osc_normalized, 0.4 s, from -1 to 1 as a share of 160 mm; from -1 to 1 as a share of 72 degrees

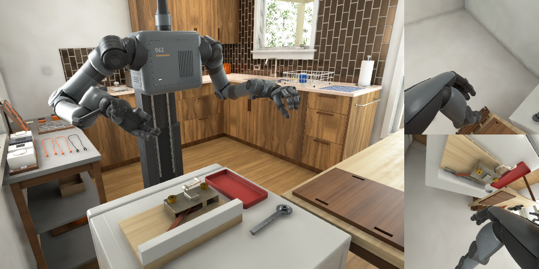R 472 -315 323, 94 -7 34, 31 62 -73, 96, tips 17 -13 122, 29 106 123, 6 107 125, -13 40 67. L 508 249 253, 70 -30 -65, -60 25 -76, 36, tips 17 -21 124, 26 -73 125, 6 -73 124, -13 -40 67. Camera 1046 -506 482, -78 53 -33, 57 82 -4

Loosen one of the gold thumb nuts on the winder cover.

[-0.004, 0.099, -0.187, 0.657, 0.131, -0.108, -1.00, 0.000, 0.000, 0.000, 0.000, 0.000, 0.000, 0.000, 0.000, 0.000, 0.000, 0.000, 0.000, 0.000, 0.000, 0.000, 0.000, 0.000, 0.000, 0.25, 0.000, 0.000, 0.000, 0.000, 0.000, 0.000, 0.000, 0.000, 0.000, 0.000, 0.000, 0.000]
